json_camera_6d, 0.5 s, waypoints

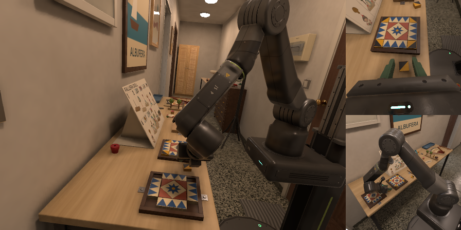R 58 163 659, -12 44 89, 99 7 11, 45. Camera 389, 9 -95 -29
{"arm": {"position": [0.058, 0.163, 0.659], "rotation": [0.012, -0.893, 0.449, 0.992, 0.066, 0.105], "gripper": 0.045}}

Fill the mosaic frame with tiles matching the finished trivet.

{"arm": {"position": [0.056, 0.176, 0.664], "rotation": [0.011, -0.893, 0.449, 0.992, 0.066, 0.107], "gripper": 0.045}}
